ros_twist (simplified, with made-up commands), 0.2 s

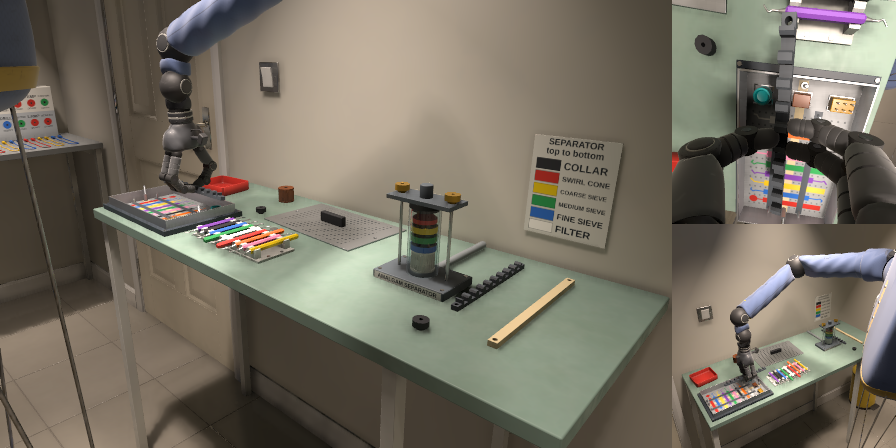R 759 -111 923, 5 -4 -100, -84 55 -7, 7, tips 0 -17 159, 15 12 159, -15 12 159. Base. Camera -481 -652 1267, 94 12 -32, 13 -99 0

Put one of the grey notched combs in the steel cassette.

twist: {linear: {x: 0.174, y: 0.182, z: -0.047}, angular: {x: -0.03, y: -0.03, z: -0.16}}
gripper: {position: 0.000}
thumb: {thumb_x: 0.000, thumb_y: 0.003, thumb_z: -0.006}
index: {index_x: 0.000, index_y: 0.000, index_z: 0.000}
middle: {middle_x: 0.000, middle_y: 0.000, middle_z: 0.000}
cmd_vel: {linear: {x: 0.000, y: 0.000}, angular: {z: 0.00}}
